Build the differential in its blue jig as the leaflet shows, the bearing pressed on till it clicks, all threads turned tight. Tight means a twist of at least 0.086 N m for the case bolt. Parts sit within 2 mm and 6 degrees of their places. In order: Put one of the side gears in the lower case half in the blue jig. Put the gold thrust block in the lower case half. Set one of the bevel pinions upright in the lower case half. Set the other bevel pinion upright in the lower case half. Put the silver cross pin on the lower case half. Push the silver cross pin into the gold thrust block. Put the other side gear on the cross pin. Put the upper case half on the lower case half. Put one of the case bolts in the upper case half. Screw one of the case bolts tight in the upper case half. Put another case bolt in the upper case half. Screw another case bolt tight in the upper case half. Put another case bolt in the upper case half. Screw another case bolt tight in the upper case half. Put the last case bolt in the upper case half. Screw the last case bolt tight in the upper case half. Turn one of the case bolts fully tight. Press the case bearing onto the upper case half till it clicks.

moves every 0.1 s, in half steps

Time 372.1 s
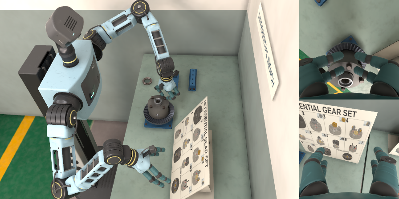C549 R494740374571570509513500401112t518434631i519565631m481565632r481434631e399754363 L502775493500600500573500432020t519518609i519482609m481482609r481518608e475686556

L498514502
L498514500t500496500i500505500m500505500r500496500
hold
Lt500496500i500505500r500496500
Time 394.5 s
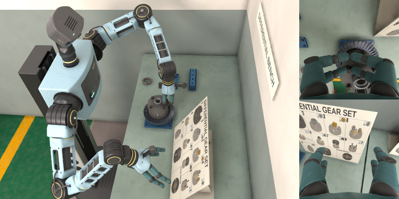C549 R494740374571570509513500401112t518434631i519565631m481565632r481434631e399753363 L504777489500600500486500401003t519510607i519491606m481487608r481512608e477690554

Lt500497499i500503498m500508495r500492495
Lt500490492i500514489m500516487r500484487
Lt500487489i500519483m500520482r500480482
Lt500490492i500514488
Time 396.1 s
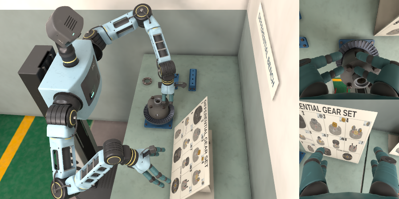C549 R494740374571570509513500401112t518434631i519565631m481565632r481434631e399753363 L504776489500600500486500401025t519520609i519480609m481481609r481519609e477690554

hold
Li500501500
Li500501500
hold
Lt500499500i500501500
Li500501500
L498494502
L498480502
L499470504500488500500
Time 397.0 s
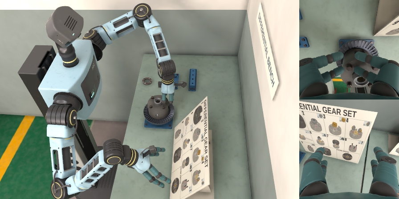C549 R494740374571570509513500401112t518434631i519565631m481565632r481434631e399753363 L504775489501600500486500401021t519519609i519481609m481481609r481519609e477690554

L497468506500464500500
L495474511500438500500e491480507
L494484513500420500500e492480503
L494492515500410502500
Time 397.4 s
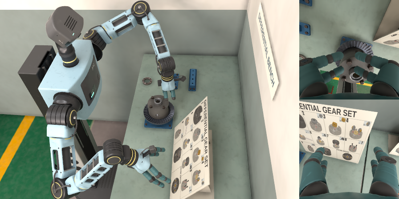C549 R494740374571570509513500401112t518434631i519565631m481565632r481434631e399753363 L504771490501600500519500402021t519519609i519481609m481481609r481519609e476687556

L494496515500408502500
L494506515500414500500
L494522513500428500500
L495532509500448500500
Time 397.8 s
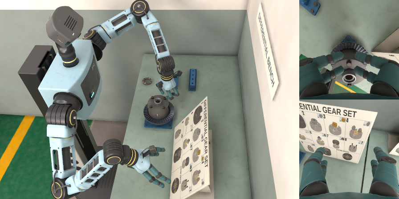C549 R494740374571570509513500401112t518434631i519565631m481565632r481434631e399753363 L503773492500600500560500420021t519519609i519481609m481481609r481519609e475686557

L497536506500468500500
L499530504t500495500i500505500m500504500r500495500
L498520502
Lt500495500i500505500m500504500
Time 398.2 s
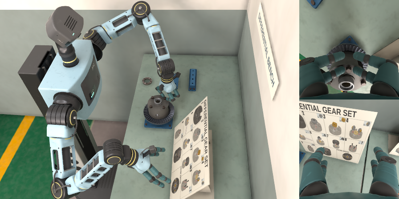C549 R494740374571570509513500401112t518434631i519565631m481565632r481434631e399753363 L503777493500600500568500426013t519515609i519485609m481484608r481515608e476687556

Lt500495500i500505500m500504501r500496501
Lt500495500i500505500m500504501r500496501
Lt500495500i500505500m500504501r500496501
Lt500495500i500505500m500498501r500502501
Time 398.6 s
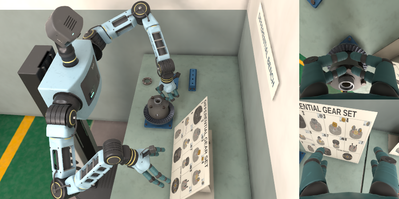C549 R493740374571570509513500401112t518434631i519565631m481565632r481434631e399753363 L503777493500600500568500426003t519509609i519490609m481487608r481512608e476688556

Lt500495500i500505500r500502501
Lt500496500i500505500
Lt500498498i500504497m500504499r500496499
Lt500497496i500507494m500508496r500492496
Lt500500498i500501497m500503499r500497499
Li500500499m500502500r500499500
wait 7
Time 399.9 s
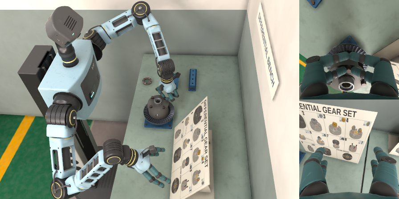C549 R493740374571570509513500401112t518434631i519565631m481565632r481434631e399753363 L503777493500600500568500426000t519506608i519493608m481487607r481512607e476688556

L500502500500518500500
L502502498500534500500
L501502496500548500500
L503502494500552500500e505504491
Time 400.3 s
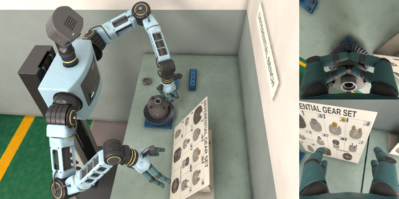C549 R493740374571570509513500401112t518434631i519565631m481565632r481434631e399753363 L503777492500600500554500416000t519506608i519493608m481487608r481512608e476688556

L503502494500554498500
L503502494500554498500
L501504494500556498500m500502500
L501504494500556500500
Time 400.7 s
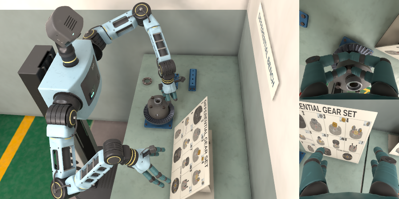C549 R494740374571570509513500401112t518434631i519565631m481565632r481434631e399753363 L504777491500600499528499404000t519506608i519493608m481487608r481512608e477689555

L499504492500556500500
L497504492500552500500
L495502495500538498500
L494502499500524498500
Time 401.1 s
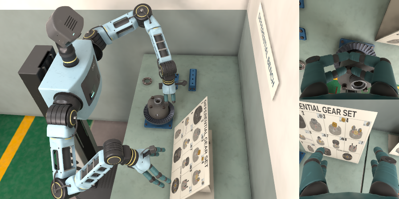C549 R494740374571570509513500401112t518434631i519565631m481565632r481434631e399753363 L504777490500600500504500400000t519506608i519493608m481487607r481512608e477690554

hold
hold
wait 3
L496500503t500501500i500499500m500501500
L496498503t500505501i500495501m500498501r500502501
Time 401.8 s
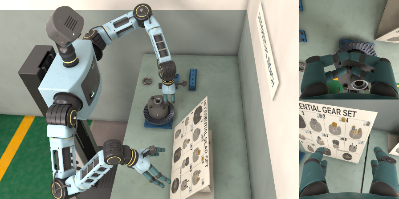C549 R494740374571570509513500401112t518434631i519565631m481565632r481434631e399753363 L504777489500600500501500400000t519507608i519493608m481487608r481513608e477690554

Lt500510501i500491501m500495501r500505501
Lt500511501i500490501m500495501r500506501
Lm500495501r500505501
L498498502m500496501r500504501
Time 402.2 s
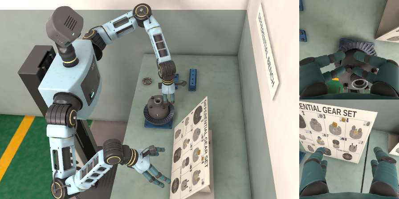C549 R493740374571570509513500401112t518434631i519565631m481565632r481434631e399753363 L504777490500600500500500400018t519518609i519484609m481483608r481517608e477690554

Lm500496501r500504501
hold
Lm500498501
Lm500500501
Lm500502500
Lr500500501
hold
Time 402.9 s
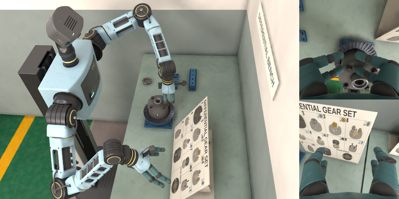C549 R494740374571570509513500401112t518434631i519565631m481565632r481434631e399753363 L504776490500600499500499400021t519519609i519482609m481481609r481520609e477690554

Lr500499501
L498498502
L498484502
L490470503500506500500
L461466509500528500500r500499500e486478516
L425470516500556500500
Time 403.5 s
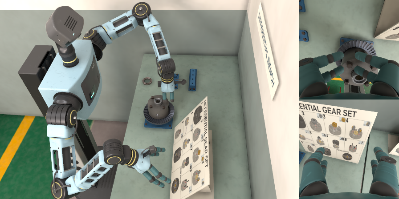C549 R494740374571570509513500401112t518434631i519565631m481565632r481434631e399753363 L503773490500600499496499400021t519519609i519482609m481481609r481519610e476688556

L398480522500580500500
L384492526500592500500
L392510524500586500500
L410526520500572502500
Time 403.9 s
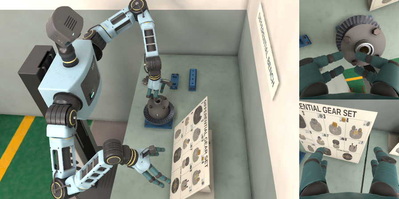C549 R493740374571570509513500401112t518434631i519565631m481565632r481434631e399753363 L487771493501600499454500411021t519519609i519482609m481481609r481519610e472686563

L439536512500548502500
L467538506t500495500i500505500m500505500r500494500e507512493
L484526504
L492514503500504500500t500495500i500505500m500505500
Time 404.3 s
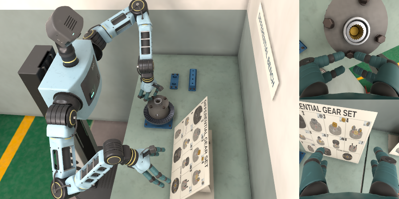C549 R494740374571570509513500401112t518434631i519565631m481565632r481434631e399753363 L480777495500600499436500423014t519515609i519485609m481484609r481515610e472688563

Lt500495500i500505500m500505500r500494499
Lt500501500i500505500m500505500r500494499
Li500499501m500505500
Lt500502500m500505500r500495500
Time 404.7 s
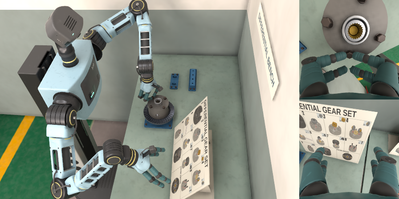C549 R494740374571570509513500401112t518434631i519565631m481565632r481434631e399753363 L479777495501600499436500423010t519514608i519488608m481490609r481509609e472688564

Lm500505500r500495500
Li500499501m500503500r500498500
L498504502t500496498i500508496m500507494r500493494
Lt500490494i500516489m500514486r500487487
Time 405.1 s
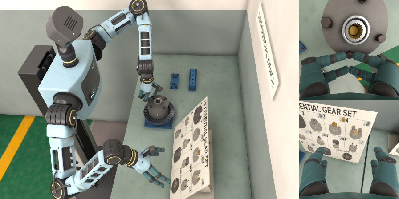C549 R494740374571570509513500401112t518434631i519565631m481565632r481434631e399753363 L479777495501600499436500423008t519513607i519489607m481494609r481505608e472688564

Lt500487489i500520482m500518479r500482480
Lt500488490i500518483m500517482r500483482
Lt500487491i500519484r500483484
Lm500517484
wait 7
L499502504500516500500
L501502506500530500500
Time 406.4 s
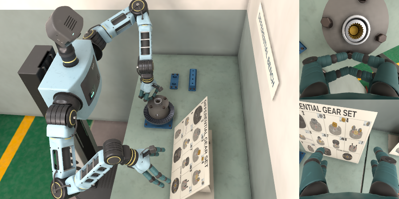C549 R494740374571570509513500401112t518434631i519565631m481565632r481434631e399753363 L479777495501600499435500424006t519512607i519490607m481495607r481504606e472688563

L503502506500544500500
L505502505500548500500
L505502507500550500500
L505502507502552500500
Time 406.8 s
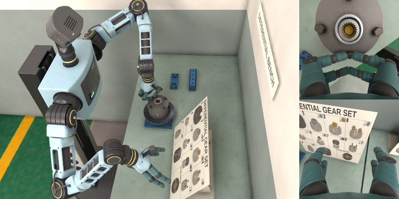C549 R493740374571570509513500401112t518434631i519565631m481565632r481434631e399753363 L480777496501600499419500442006t519512607i519490607m481495607r481504606e472688564

L505502505502552500500
L507502505500554500500
L508502503500554502500
L508502501500552502500e501498496
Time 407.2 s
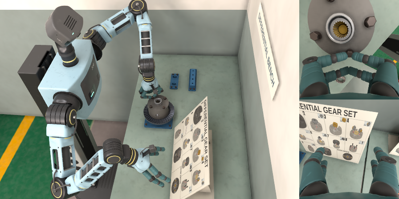C549 R493740374571570509513500401112t518434631i519565631m481565632r481434631e399753363 L481777497501600499406500467006t519512607i519490607m481495607r481504606e471689565

L508502499502552500500
L508502497502550500500
L505502495502536500500
L501502494502522500500
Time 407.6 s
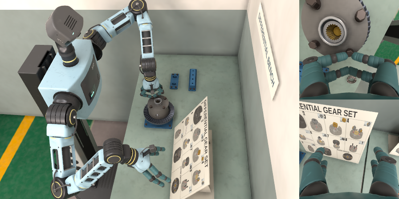C549 R494740374571570509513500401112t518434631i519565631m481565632r481434631e399753363 L482777498500600499400500492005t519512607i519490607m481495607r481504606e471689565

L499502494
hold
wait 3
L499500494t500494496i500510493m500510493r500491493
L499496494t500499500i500499500m500501500r500501500
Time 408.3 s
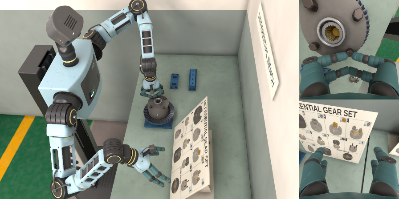C549 R494740374571570509513500401112t518434631i519565631m481565632r481434631e399753363 L483777498500600499400500496006t519512607i519490607m481494607r481504607e471689565

Lt500502500i500498500m500498500r500502500
Lt500504500i500496500m500496499r500504499
Lt500507500i500494500m500490500r500510500
L498498498500500500500t500508501i500493501m500490501r500510501
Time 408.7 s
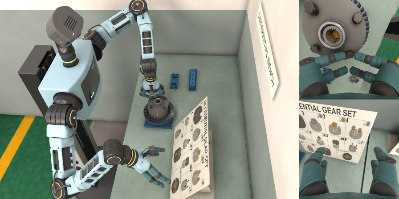C549 R494740373571570509513500401112t518434631i519565631m481565632r481434631e399753363 L483777496500600500400500496016t519517608i519485608m481489608r481511607e471688565

Lt500506501i500495501r500509502
Lt500500501i500498501m500495501
Lr500503501
L498500500
hold
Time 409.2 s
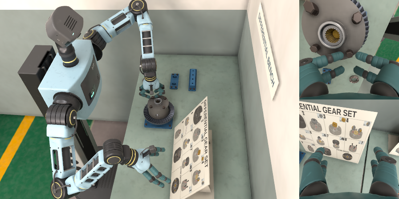C549 R493740374571570509513500401112t518434631i519565631m481565632r481434631e399753363 L483777497500600500400500496022t519519609i519482609m481482609r481518609e471688565

Lt500499500
hold
Lt500499500
L498498500
L498482500500498500500t500498500
L498466498500492500500
L494462489500466500500t500499500
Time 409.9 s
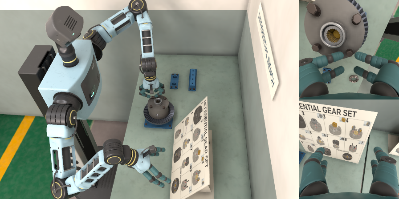C549 R494740374571570509513500401112t518434631i519565631m481565632r481434631e399753363 L483775496500600499400500495020t519518609i519482609m481482609r481518609e471688565

L491470477500434500500t500501500
L489484465500410500500e515482462
L489494461500398500500e518484455
L488498459500394500500e518484455
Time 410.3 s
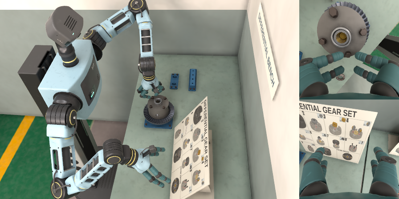C549 R493740374571570509513500401112t518434631i519565631m481565632r481434631e399753363 L481771492500600500410500456021t519519609i519482609m481482609r481518609e472685561

L486498459500392500500e516486455
L487498459498390500500e514484456
L487498459498390500500e514488456
L487498459498390500500e512486454
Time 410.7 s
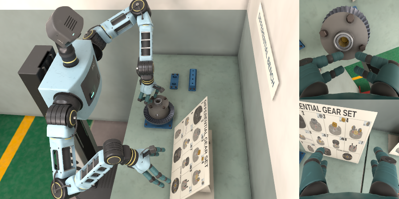C549 R494740374571570509513500401112t518434631i519565631m481565632r481434631e399753363 L480771485500600500450500413021t519519609i519482609m481482609r481518609e475682554

L487500459500390500500e512488456
L487500459500390500500e510488452
L487502459500392500500
L487510463498402500500
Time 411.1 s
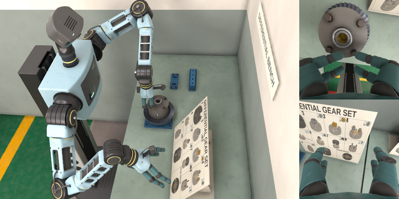C549 R494740374571570509513500401112t518434631i519565631m481565632r481434631e399754363 L478771479500600500508500400021t519519609i519482609m481482609r481518609e476681546

L488522469498416500500
L491532481498442500500
L495536491t500495500i500505500m500505500r500495500
L498528498
